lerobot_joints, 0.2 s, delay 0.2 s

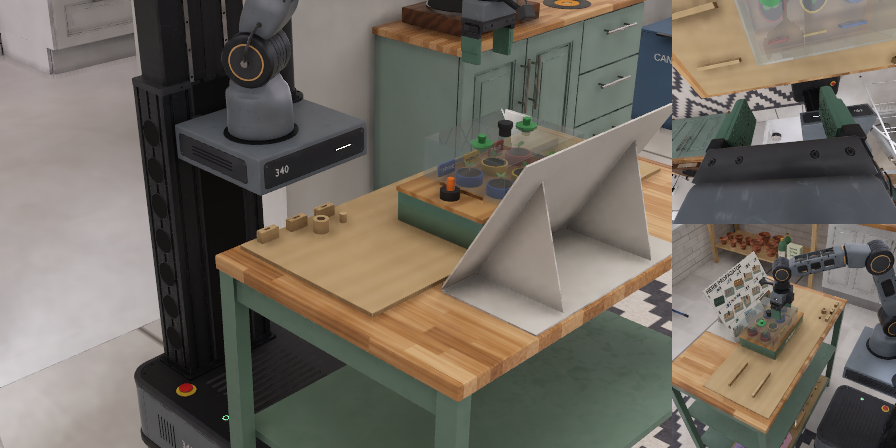R joints -28 19 86 -1 75 29, 477 196 276, 0 0 -100, 0 -100 0, 79. Torso joints 502. Camera 1665 -1309 833, -66 62 -43, 69 73 -1
{"j1.pos": -28.3, "j2.pos": 19.4, "j3.pos": 85.8, "j4.pos": -1.1, "j5.pos": 75.1, "j6.pos": 28.6, "grip.pos": 84, "t1.pos": 502.1}

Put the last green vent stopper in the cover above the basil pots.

{"j1.pos": -29.2, "j2.pos": 17.2, "j3.pos": 87.9, "j4.pos": -1.1, "j5.pos": 75.6, "j6.pos": 29.6, "grip.pos": 100, "t1.pos": 502.1}
